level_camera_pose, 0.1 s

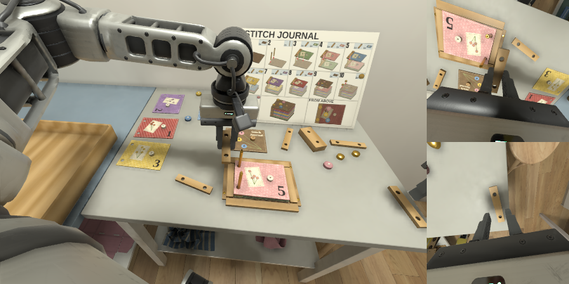R 472 374 203, 0 100 0, 100 0 1, 32. L 31 321 307, 0 100 0, -100 0 5, 19. Base. Head 25 46. Camera 438, 0 72 70, 100 0 0
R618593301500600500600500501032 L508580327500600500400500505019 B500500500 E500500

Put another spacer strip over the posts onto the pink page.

R618594301 L508580325500600500401500511000
